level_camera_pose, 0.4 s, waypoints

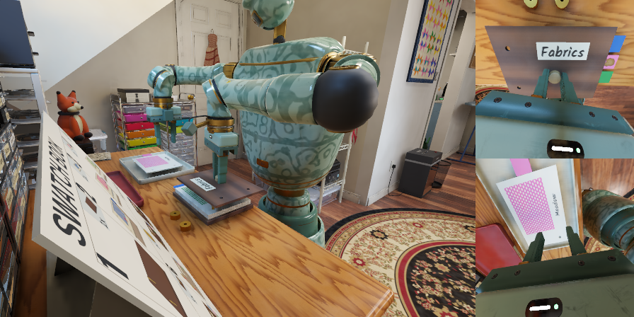R -256 208 844, 1 100 0, 79 0 61, 44. L -42 233 570, -1 100 0, -43 -1 90, 23. Base. Camera 317, 1 31 95, 100 -2 0
R436552461501600500579500561044 L490558393499600500457499590023 B500500500

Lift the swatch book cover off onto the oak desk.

L514559360499600499457500590000
